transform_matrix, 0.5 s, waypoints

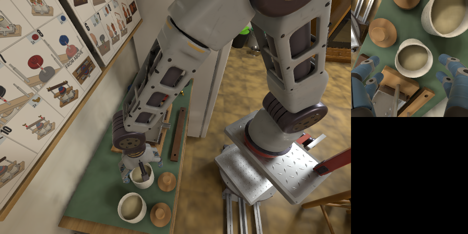R 738 -147 115, 3 -1 -100, 100 -7 3, 108, tips 18 -62 146, 18 62 147, -18 61 147, -18 -61 147. Base. Camera 742 97 688, -31 -53 -79, -86 51 0
matrix: 0.073 0.997 0.030 0.738 0.997 -0.073 -0.013 -0.147 -0.011 0.031 -0.999 0.115; gripper: 0.108; thumb: 0.018 -0.062 0.146; index: 0.018 0.062 0.147; middle: -0.018 0.061 0.147; ring: -0.018 -0.061 0.147
base: 0.000 0.000 0.000

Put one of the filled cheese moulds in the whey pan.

matrix: 0.009 1.000 0.006 0.749 1.000 -0.009 -0.001 -0.147 -0.001 0.006 -1.000 0.078; gripper: 0.095; thumb: 0.018 -0.055 0.146; index: 0.018 0.055 0.147; middle: -0.018 0.054 0.147; ring: -0.018 -0.054 0.147
